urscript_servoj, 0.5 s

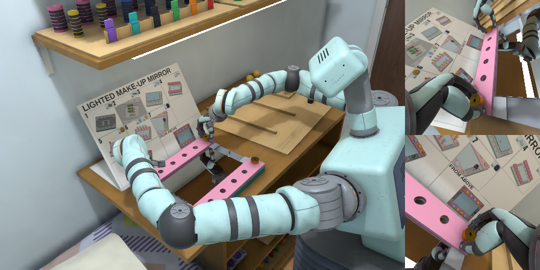R joints 109 36 -74 89 92 -109 123, 632 -3 48, -1 -1 -100, 98 -20 -1, 28, tips 14 19 104, 18 60 105, 3 59 105. L joints 89 77 -61 84 126 -68 -6, 654 280 48, 0 1 -100, -66 75 0, 27, tips 14 -19 104, 18 -60 105, 3 -57 104. Torso joints 96. Base. Camera -13 803 754, 53 -64 -56, -79 -61 -5
servoj([1.9076, 0.6239, -1.2877, 1.5488, 1.6020, -1.8999, 2.1482]) # right
rq_move(167) # right
set_thumb([0.014, 0.019, 0.104]) # right
set_index([0.018, 0.060, 0.105]) # right
set_middle([0.003, 0.059, 0.105]) # right
servoj([1.5515, 1.3372, -1.0694, 1.4614, 2.1908, -1.1862, -0.1001]) # left
rq_move(170) # left
set_thumb([0.014, -0.019, 0.104]) # left
set_index([0.018, -0.060, 0.105]) # left
set_middle([0.003, -0.057, 0.104]) # left
set_torso([0.096])
set_base([0.000, 0.000, 0.0000])

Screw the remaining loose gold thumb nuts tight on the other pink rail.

servoj([1.6756, 0.7490, -0.9998, 1.5414, 1.6582, -1.3699, 0.7040]) # right
rq_move(158) # right
set_thumb([0.013, 0.018, 0.104]) # right
set_index([0.018, 0.062, 0.105]) # right
set_middle([0.003, 0.061, 0.105]) # right
servoj([1.7429, 1.3588, -1.3168, 1.7673, 1.5243, -1.3630, 1.4833]) # left
rq_move(166) # left
set_thumb([0.015, -0.019, 0.104]) # left
set_base([0.000, 0.000, 0.0005])
